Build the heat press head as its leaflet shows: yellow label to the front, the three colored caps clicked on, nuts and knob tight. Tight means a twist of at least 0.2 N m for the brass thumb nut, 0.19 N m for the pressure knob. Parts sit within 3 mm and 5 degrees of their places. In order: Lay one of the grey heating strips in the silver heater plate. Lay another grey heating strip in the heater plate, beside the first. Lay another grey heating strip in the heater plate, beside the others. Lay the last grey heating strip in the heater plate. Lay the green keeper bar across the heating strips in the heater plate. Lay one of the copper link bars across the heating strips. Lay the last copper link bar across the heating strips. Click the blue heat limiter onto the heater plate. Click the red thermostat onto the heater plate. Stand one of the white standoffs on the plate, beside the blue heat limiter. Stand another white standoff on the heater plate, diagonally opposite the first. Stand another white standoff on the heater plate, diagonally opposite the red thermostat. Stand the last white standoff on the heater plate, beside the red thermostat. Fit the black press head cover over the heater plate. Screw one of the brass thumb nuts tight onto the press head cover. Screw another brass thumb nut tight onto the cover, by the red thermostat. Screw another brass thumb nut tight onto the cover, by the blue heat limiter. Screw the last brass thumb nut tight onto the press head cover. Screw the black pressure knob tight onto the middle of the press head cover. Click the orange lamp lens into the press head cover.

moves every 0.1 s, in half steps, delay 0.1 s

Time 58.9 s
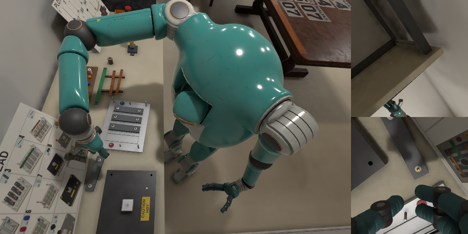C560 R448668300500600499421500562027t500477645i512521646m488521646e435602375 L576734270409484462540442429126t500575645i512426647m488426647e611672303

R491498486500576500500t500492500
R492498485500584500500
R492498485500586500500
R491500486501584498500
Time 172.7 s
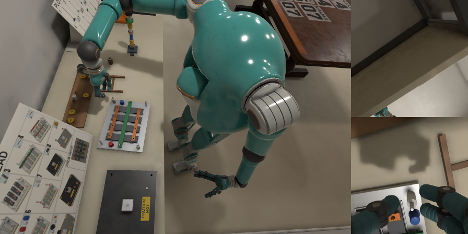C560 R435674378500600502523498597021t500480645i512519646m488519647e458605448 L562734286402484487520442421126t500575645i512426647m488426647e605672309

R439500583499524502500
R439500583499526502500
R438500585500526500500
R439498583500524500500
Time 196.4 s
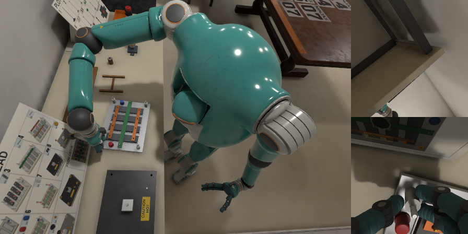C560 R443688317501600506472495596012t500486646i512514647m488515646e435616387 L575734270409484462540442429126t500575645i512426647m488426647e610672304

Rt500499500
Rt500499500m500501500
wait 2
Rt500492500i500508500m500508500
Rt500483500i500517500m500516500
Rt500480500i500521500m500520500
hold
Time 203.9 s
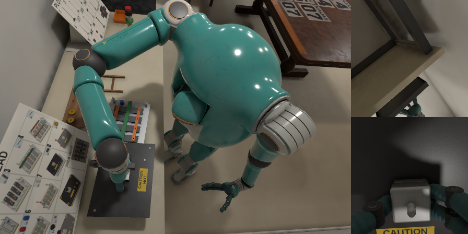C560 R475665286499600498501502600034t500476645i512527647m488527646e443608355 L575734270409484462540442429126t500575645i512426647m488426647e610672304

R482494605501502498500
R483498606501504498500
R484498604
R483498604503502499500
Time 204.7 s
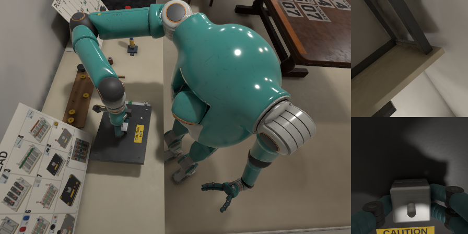C560 R466664331500600498505502600034t500476645i512527647m488527646e432606399 L575734270409484462540442429126t500575645i512426647m488426647e610672304

R488500575502502501500
R490504554
R496512529
R498514512
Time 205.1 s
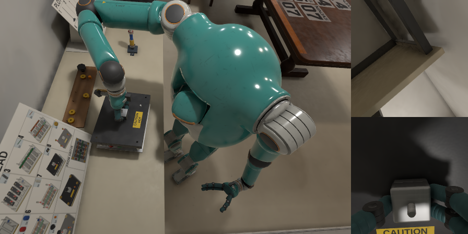C560 R464666343500600498506502600034t500476645i512527647m488527646e434605413 L575734270409484462540442429126t500575645i512426647m488426647e610672304

R500506504
hold
hold
R500504500502500501500
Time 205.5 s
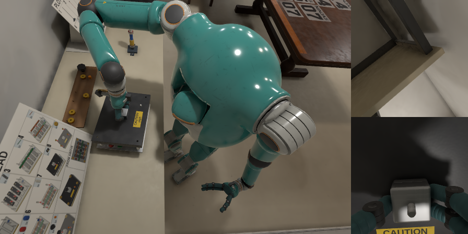C560 R464668344500600499506501600034t500476645i512527647m488527646e434605413 L575734270409484462540442429126t500575645i512426647m488426647e610672304

R498512499505500503500
R500518500
R500516500
R502516501
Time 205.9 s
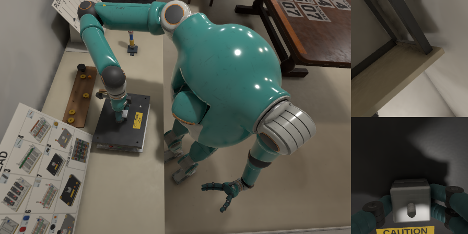C560 R464671344498600501506499600034t500476645i512527647m488527646e434607411 L575734270409484462540442429126t500575645i512426647m488426647e610672304

R500514500
R500514500
R500510500
R500508500
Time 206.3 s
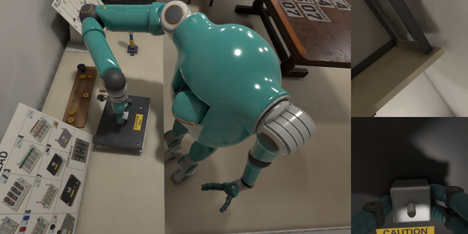C560 R464675344499600501506499600034t500476645i512527647m488527646e434610412 L575734270409484462540442429126t500575645i512426647m488426647e610672304

R500508500
R502510501
R502510501
R501510498
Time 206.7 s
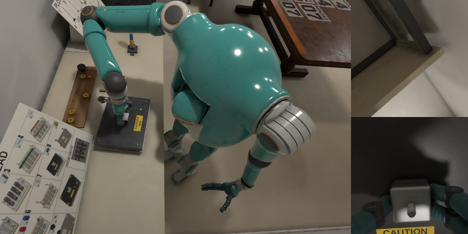C560 R464678344498600501506499600034t500476645i512527647m488527646e435612412 L575734270409484462540442429126t500575645i512426647m488426647e610672304

R501508498
R500504500
hold
R500498500
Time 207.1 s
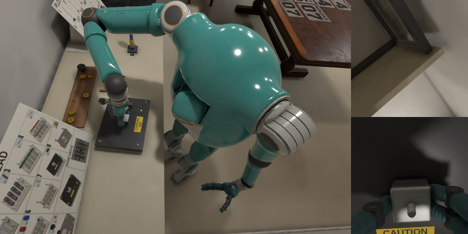C560 R464680344498600501506499600034t500476645i512527647m488527646e435613412 L575734270409484462540442429126t500575645i512426647m488426647e610672304

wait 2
R500502500t500514496i500487497m500488497
Rt500500501i500499500m500499500
Rt500498500i500501500m500501500
Rt500497500i500503500m500503500
Rt500497499i500503500m500503500
Rt500493500i500506500m500506500
Ri500504500m500504500
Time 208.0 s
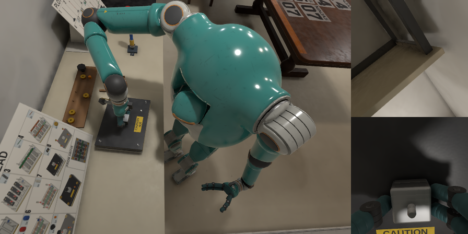C560 R464680344498600501506499600040t500473645i512530647m488530647e435613412 L575734270409484462540442429126t500575645i512426647m488426647e610672304

Rt500495500i500502500m500502500
hold
hold
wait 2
R500490500
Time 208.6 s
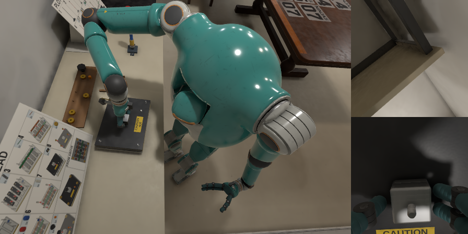C560 R464680344498600501506499600050t500466645i512533647m488533647e435613412 L575734270409484462540442429126t500575645i512426647m488426647e610672304

R500476500
R497466501
R496462500500496500500
R485470503500486500500
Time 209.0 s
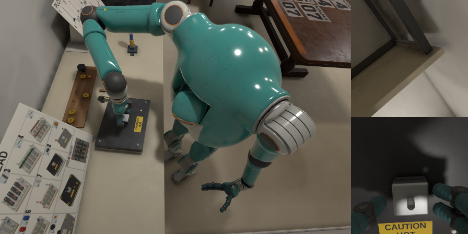C560 R464676344498600501506499600050t500466645i512533647m488533647e435611412 L575734270409484462540442429126t500575645i512426647m488426647e610672304

R466484505500470500500
R449494507500456500500
R438498511500446500500
R433498513498440499500
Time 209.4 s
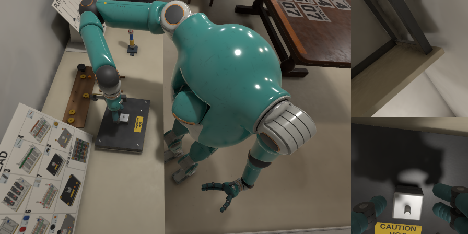C560 R457672345498600500485499599050t500466645i512533647m488533647e434606415 L575734270409484462540442429126t500575645i512426647m488426647e610672304

R431500512499438497500
R433500513501438498500
R434500511500438500500
R431500512499438502500
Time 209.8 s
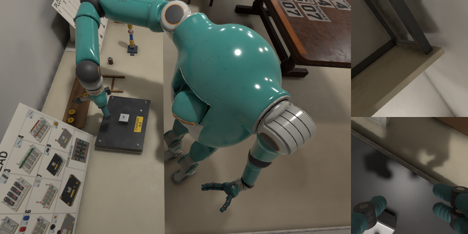C560 R443672347499600500444500583050t500466645i512533647m488533647e436601421 L575734270409484462540442429126t500575645i512426647m488426647e610672304

R431500512500440500500
R433498513500440500500
R431498512500438500500e500486500
R432500510500438500500
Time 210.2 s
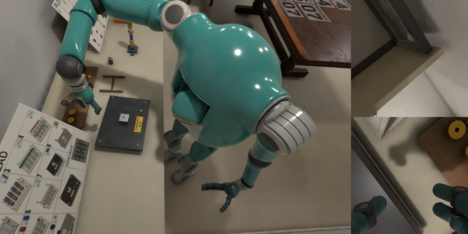C560 R428672350500600500413500549050t500466645i512533647m488533647e436599423 L575734270409484462540442429126t500575645i512426647m488426647e610672304

R432502510499438502500
R433508513500438500500
R433510513502438501500
R441516510501440503500
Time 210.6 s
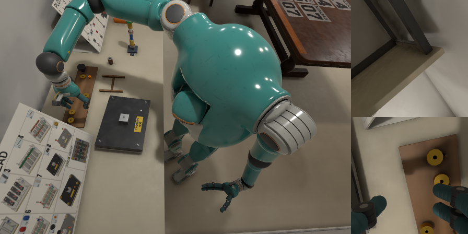C560 R413672352500600499400500505050t500466645i512533647m488533647e436598422 L575734270409484462540442429126t500575645i512426647m488426647e610672304

R451526508499444502500
R465534507500456500500
R483534502500472500500
R496524500499488502500
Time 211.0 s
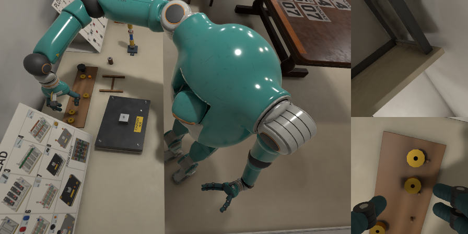C560 R401678354500600500407500464050t500466645i512533647m488533647e435602419 L575734270409484462540442429126t500575645i512426647m488426647e610672304

R500510500499496502500
hold
R500500500
hold
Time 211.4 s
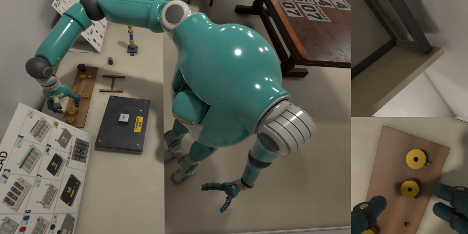C560 R401681354500600499408499461050t500466645i512533647m488533647e435603419 L575734270409484462540442429126t500575645i512426647m488426647e610672304

Rt500505500i500494500m500495500
hold
R500500500i500494500m500495500
Rt500501500i500499499m500499500
Rt500507499i500494499m500494499
Rt500503500i500498500m500497500
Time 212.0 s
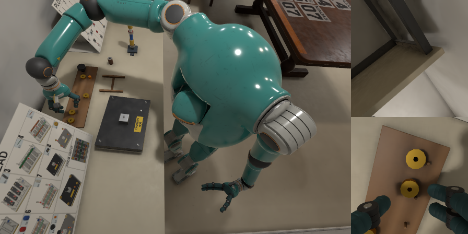C560 R401681354500600499408499461040t500471645i512528647m488529647e435603419 L575734270409484462540442429126t500575645i512426647m488426647e610672304

Rt500507499i500494499m500494499
Rt500499500i500501500m500499500
Ri500501500
hold
Rt500499501
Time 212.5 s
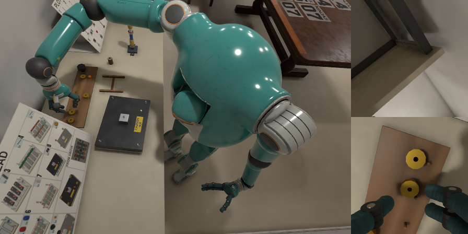C560 R401681354500600499408499461034t500473645i512525646m488525646e435603419 L575734270409484462540442429126t500575645i512426647m488426647e610672304

hold
R502508501
R501518503
R503530504503500499500
R501538503
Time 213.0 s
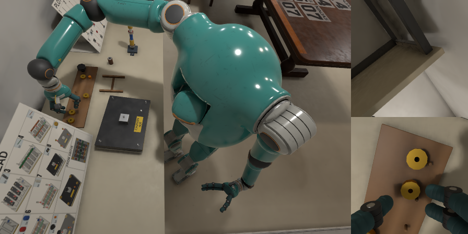C560 R401683355500600500408500461034t500474646i512525646m488525646e435604419 L575734270409484462540442429126t500575645i512426647m488426647e610672304

R500540500
R499532502
R500520500
hold
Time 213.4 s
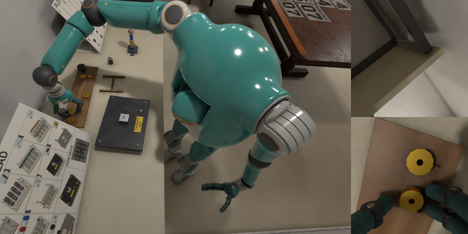C560 R402691355500600501408500461034t500474646i512525646m488525646e435608417 L575734270409484462540442429126t500575645i512426647m488426647e610672304

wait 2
Rt500506499i500496500m500496500
Rt500506499
Rt500505500i500496500
Rt500504500i500496500m500496500
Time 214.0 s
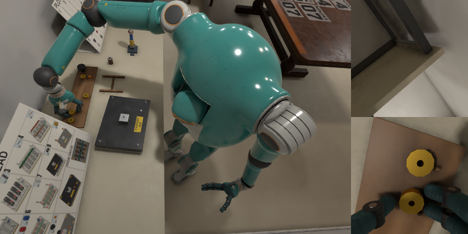C560 R402691355500600501408500461027t500478645i512522646m488522646e435608417 L575734270409484462540442429126t500575645i512426647m488426647e610672304

Rt500503500i500496500m500496500
Rt500501500i500499500m500499500
Rt500506498i500496499m500496499
Rt500513495i500491497m500491497
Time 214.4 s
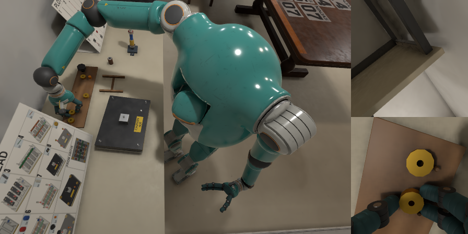C560 R401691355500600500408500461021t500481645i512519646m488519646e435608417 L575734270409484462540442429126t500575645i512426647m488426647e610672304

Rt500518492i500486495m500486495
Rt500515493
R502492501t500513495
R502478501t500512496i500488496
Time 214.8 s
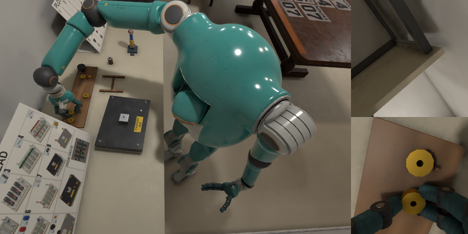C560 R402691355500600501408500461016t500485644i512518646m488518646e435608417 L575734270409484462540442429126t500575645i512426647m488426647e610672304

R505462498500492500500t500511496m500488496
R513452493500482500500i500490497m500489497
R525448486500474500500t500511496i500491497m500491497
R543450477500468500500t500510496i500492497m500492497
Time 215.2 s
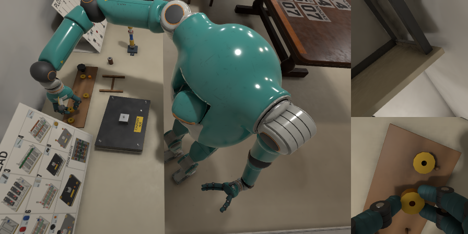C560 R404683354500600500412500453016t500484644i512517646m488517646e435604418 L575734270409484462540442429126t500575645i512426647m488426647e610672304

R560460470500464500500t500509497i500493498
R568470465500464500500t500508497m500493498
R571480462501464498500i500494498m500494498
R572488461501464498500t500506498i500495499m500495499e493494478
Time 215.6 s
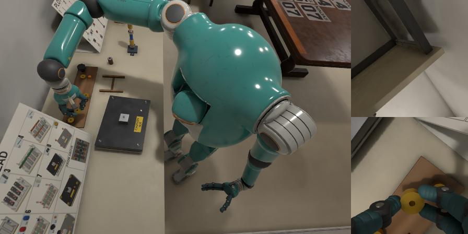C560 R417675347499600500427499431016t500484645i512517646m488517646e435600419 L575734270409484462540442429126t500575645i512426647m488426647e610672304

R571494462500464500500t500504499i500497499m500497499
R574498462500464500500
R574498462501464498500t500504499
R574500462501464498500t500504499i500497499
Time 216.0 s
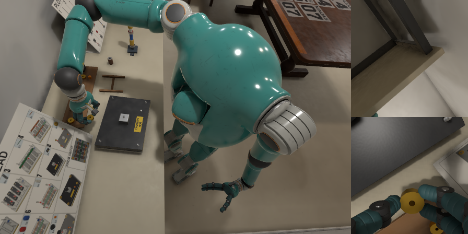C560 R433673339499600500449500414017t500483645i512518646m488518646e433600414 L575734270409484462540442429126t500575645i512426647m488426647e610672304

R574500462500464500500m500497499
R574500462500464500500t500503498i500498499
R573500463500464500500m500498499
R573500463500464500500
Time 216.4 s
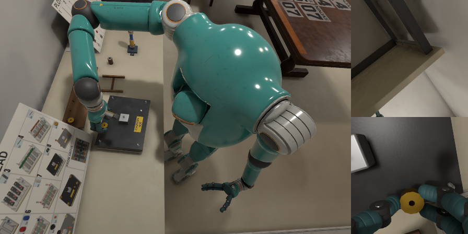C560 R449673331499600500474500403018t500483645i512518646m488518646e432603404 L575734270409484462540442429126t500575645i512426647m488426647e610672304

R574500462500464500500t500505499i500497499m500497499
R574500462501464498500t500507498i500495498m500494498
R573500463500464500500t500508497i500493498m500493498
R573500463498464499500i500494498
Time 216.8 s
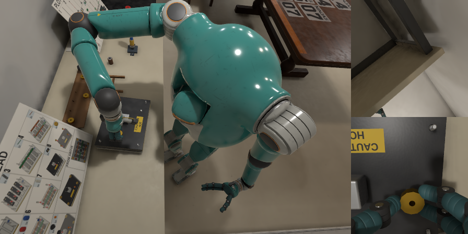C560 R467673322498600500505500400017t500483645i512517646m488518646e433606388 L575734270409484462540442429126t500575645i512426647m488426647e610672304

R568502465498468499500
R557502469500472500500t500507498m500494498
R543508477500478500500
R524516488500488500500
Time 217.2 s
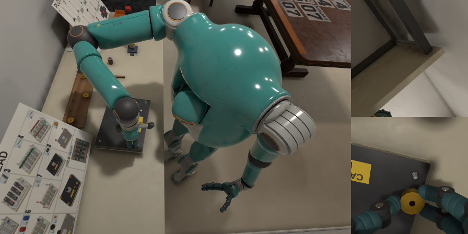C560 R479674316498600499524500403017t500484645i512517646m488517646e435608377 L575734270409484462540442429126t500575645i512426647m488426647e610672304

R512516495500494500500
Rt500506498i500495499m500495499
hold
R500500500t500505498i500496499
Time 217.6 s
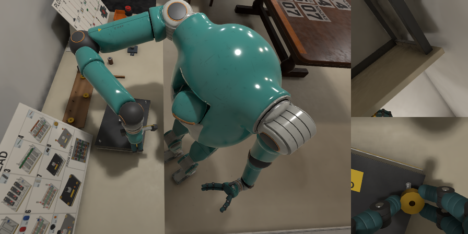C560 R481676315498600499528500404017t500483645i512518646m488518646e436610374 L575734270409484462540442429126t500575645i512426647m488426647e610672304

Rm500496499
Rt500504499e498486499
Ri500497499e497472494
hold
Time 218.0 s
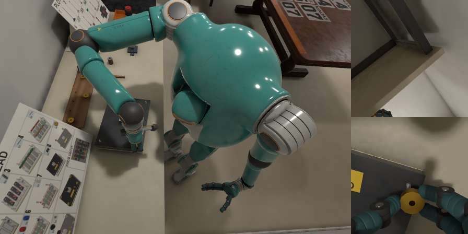C560 R481676315498600499528500404017t500483645i512518646m488518646e436609374 L575734270409484462540442429126t500575645i512426647m488426647e610672304

Rt500504499m500497499
Rt500503499i500498499
Rm500498499
hold
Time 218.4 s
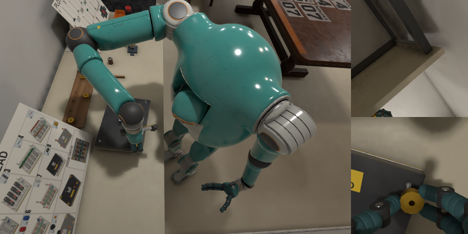C560 R481676315498600499528500404018t500483645i512518646m488518646e436607373 L575734270409484462540442429126t500575645i512426647m488426647e610672304

hold
R504504505m500497499
R507508508t500504498i500497499
R506508505
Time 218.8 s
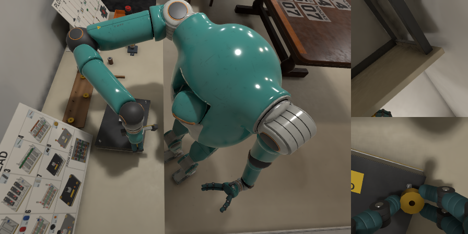C560 R481677315498600499528500404018t500483645i512518646m488518646e436607373 L575734270409484462540442429126t500575645i512426647m488426647e610672304

R502506501m500496499
R500506500t500505499i500496499
R500506500t500506498i500495498m500495498
R500508500i500495499
